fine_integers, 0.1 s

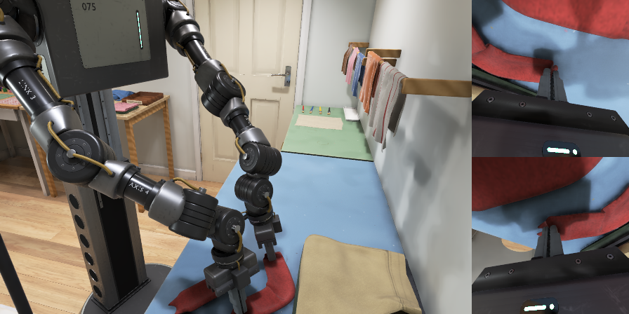R 630 -131 818, 26 -4 -97, 32 95 5, 2. L 606 55 818, 23 12 -97, -60 80 -4, 3. Base. Camera 893 -521 1410, -52 74 -42, 82 58 0
63011,-13073,81832,4757,28379,66,244,60609,5514,81818,-9177,27310,640,343,0,0,0

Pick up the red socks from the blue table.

63016,-13090,81825,4758,28380,62,226,60672,5514,81820,-9202,27287,625,344,-11,0,-1
